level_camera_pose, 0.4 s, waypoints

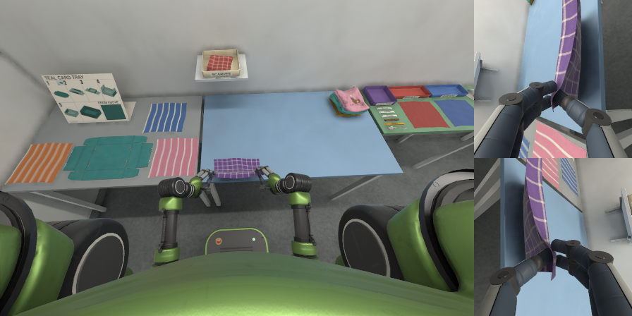R 107 752 329, -53 48 70, -2 -83 55, 0, tips 0 -6 143, 12 6 145, -12 7 145. L -125 751 317, 49 48 73, 2 83 -55, 0, tips 0 7 147, 12 -4 147, -12 -5 148. Base. Camera 1673, 0 88 48, 100 0 0
R527688332447548570498417555000t500500500i500500500m500500500 L469688329549548573502583445000t500500500i500500500m500500500 B500500500

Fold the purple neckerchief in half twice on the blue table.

R527678329447549569498418557001t500501499i500498499 L469678326549548572502582443000t500490496i500506497m500508497
